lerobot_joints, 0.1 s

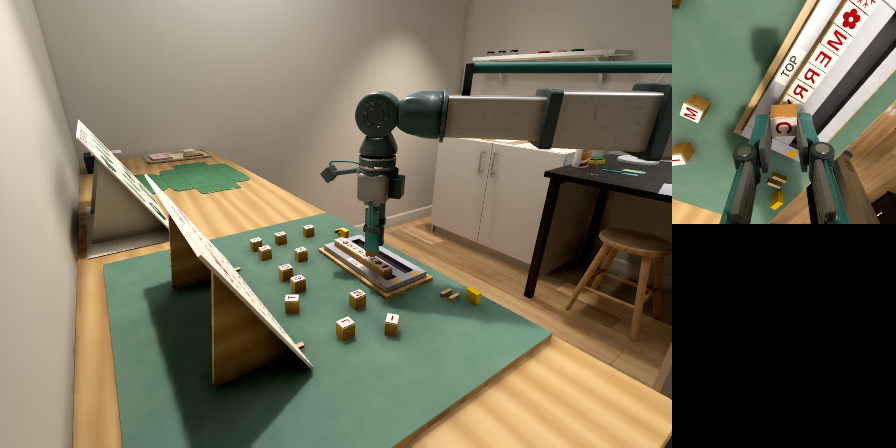R joints 48 90 109 115 0 -91 8, 509 -508 89, 0 1 -100, -83 -55 -1, 21. Torso joints 641. Base. Camera 899 -44 370, -51 -77 -38, -83 55 -1
{"j1.pos": 48.0, "j2.pos": 90.5, "j3.pos": 109.3, "j4.pos": 115.4, "j5.pos": 0.3, "j6.pos": -90.6, "j7.pos": 8.4, "grip.pos": 22, "t1.pos": 641.3, "forward.pos": 0.0, "left.pos": 0.0, "turn_left.pos": 0.0}

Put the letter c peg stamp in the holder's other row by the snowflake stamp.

{"j1.pos": 53.7, "j2.pos": 90.1, "j3.pos": 126.4, "j4.pos": 132.3, "j5.pos": -0.1, "j6.pos": -89.9, "j7.pos": 25.9, "grip.pos": 13, "t1.pos": 641.3, "forward.pos": 0.0, "left.pos": -0.2, "turn_left.pos": 0.0}
